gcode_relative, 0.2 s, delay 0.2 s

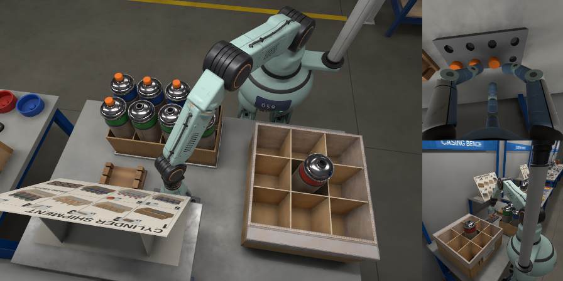R 554 -329 88, 18 0 -98, 63 77 12, 40, tips 0 -28 147, 24 14 147, -25 14 147. Base. Camera 792 -156 1083, -47 -7 -88, -16 99 0

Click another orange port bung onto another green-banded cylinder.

G91 G1 X0.0 Y0.0 Z0.0 A0.0 B0.0 C0.0 S40.1
